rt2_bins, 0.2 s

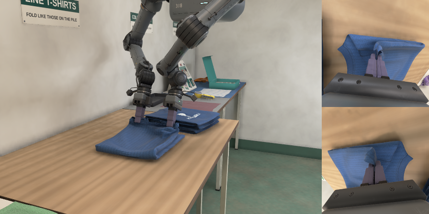R 253 -172 71, 36 11 -93, -89 -27 -38, 7. L 206 -18 72, 36 11 -93, 89 27 38, 5. Base. Camera 1168 781 423, -73 -65 -21, -67 75 0

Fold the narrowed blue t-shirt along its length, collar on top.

0 126 127 125 128 128 128 241 126 127 125 128 128 128 255 128 128 128
